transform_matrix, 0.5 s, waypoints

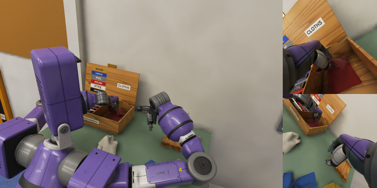R 490 -202 202, 0 -1 -100, 90 43 0, 30, tips 15 24 124, 21 69 125, 4 69 125, -12 70 122. L 718 120 83, 31 2 -95, -95 -7 -31, 0, tips 15 -39 123, 21 -54 125, 4 -55 124, -13 -51 122. Base. Camera -283 -438 787, 83 32 -46, 39 -92 6
right matrix: -0.430 0.903 0.000 0.490 0.903 0.430 -0.005 -0.202 -0.005 -0.002 -1.000 0.202; gripper: 0.030; thumb: 0.015 0.024 0.124; index: 0.021 0.069 0.125; middle: 0.004 0.069 0.125; ring: -0.012 0.070 0.122
left matrix: 0.076 -0.947 0.313 0.718 -0.997 -0.073 0.023 0.120 0.001 -0.313 -0.950 0.083; gripper: 0.000; thumb: 0.015 -0.039 0.123; index: 0.021 -0.054 0.125; middle: 0.004 -0.055 0.124; ring: -0.013 -0.051 0.122
base: 0.000 0.000 0.000

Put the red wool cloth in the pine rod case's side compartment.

right index: 0.021 0.070 0.125
left matrix: 0.085 -0.942 0.323 0.707 -0.996 -0.080 0.031 0.121 -0.003 -0.325 -0.946 0.074; thumb: 0.016 -0.046 0.121; index: 0.021 -0.050 0.123; middle: 0.004 -0.053 0.124
